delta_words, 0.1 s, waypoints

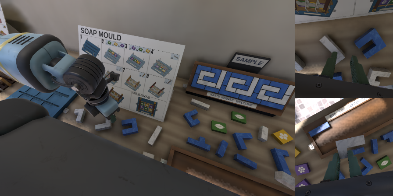R 359 312 16, -20 97 -12, -81 -10 58, 19. L -141 398 213, 1 100 1, 76 -1 -65, 30. Base. Head 21 53. Camera 1326, 0 80 60, 100 0 0

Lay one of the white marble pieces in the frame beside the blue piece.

R right 27 down 17 near 48 tipnear 1 ccw 7 tipleft 1 close 9 L right 0 tipaway 0 B500500500 E498499
